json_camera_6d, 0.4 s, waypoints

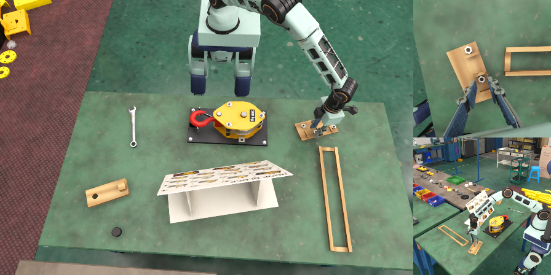R 460 -34 1180, 2 44 90, 16 89 -43, 31. Base. Camera 1096, -2 -44 -90
{"arm": {"position": [0.460, -0.034, 1.180], "rotation": [0.986, -0.156, 0.055, 0.165, 0.886, -0.433], "gripper": 0.031}, "base": [0.000, 0.000, 0.000]}

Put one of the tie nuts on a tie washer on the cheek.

{"arm": {"position": [0.460, -0.029, 1.189], "rotation": [0.987, -0.152, 0.053, 0.160, 0.886, -0.436], "gripper": 0.031}, "base": [0.000, 0.000, 0.000]}
